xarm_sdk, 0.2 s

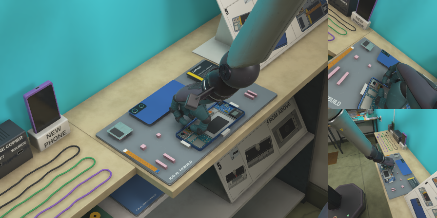R 600 -42 15, 0 4 -100, 100 9 0, 4, tips 18 32 106, 19 60 107, 6 43 69, -10 41 61, -21 41 55. Camera -85 541 834, 61 -46 -64, -64 -76 -6
arm.set_servo_cartesian([599.9, -41.6, 15.1, 179.8, -2.4, 95.2])
arm.set_gripper_position(39)
arm.move_thumb(18.4, 32.2, 106.3)
arm.move_index(18.8, 59.7, 107.0)
arm.move_middle(6.5, 43.3, 68.5)
arm.move_ring(-9.8, 41.4, 61.0)
arm.move_little(-21.1, 40.5, 55.2)

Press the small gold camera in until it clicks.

arm.set_servo_cartesian([596.2, -43.2, 30.0, 181.1, -2.0, 95.1])
arm.set_gripper_position(40)
arm.move_thumb(17.4, 33.1, 106.3)
arm.move_index(17.9, 60.6, 107.5)
arm.move_middle(6.5, 43.3, 71.9)
arm.move_ring(-9.8, 40.9, 63.4)
arm.move_little(-21.1, 40.0, 57.6)
